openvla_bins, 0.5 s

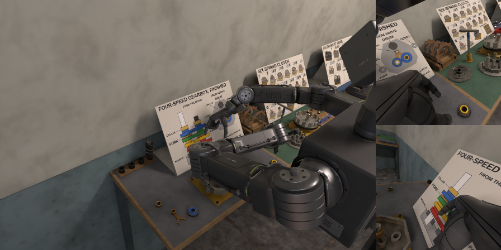R 114 38 1131, -11 98 17, -98 -13 14, 48, tips 13 -2 105, 13 81 105, 6 36 62, -9 34 55, -18 33 50. L 344 94 1114, 36 67 64, 36 54 -76, 21, tips 12 -16 105, 12 -62 106, 6 -37 62, -8 -33 55, -18 -33 50. Base. Camera 825, 3 -82 -57

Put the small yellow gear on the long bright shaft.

128 128 128 128 128 128 152 128 128 128 128 128 128 128 128 128 128 128 128 128 128 128 141 153 170 128 132 130 68 128 128 128 128 128 128 128 128 128 128 128 128 128 128 128 128 128 128
